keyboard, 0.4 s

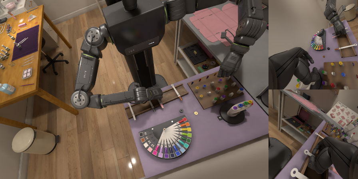R -23 787 384, -7 99 16, 94 1 35, 0, tips 14 29 91, 15 47 92, 5 37 58, -8 34 52, -18 33 47. L 290 599 374, 0 100 0, 59 0 81, 7, tips 14 -25 91, 15 -53 92, 6 -36 63, -8 -34 55, -18 -33 50. Base. Camera 809, -18 86 48, 98 20 0

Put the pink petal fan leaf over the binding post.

R> r1 w1 thumb 1 -1 0 L> x1
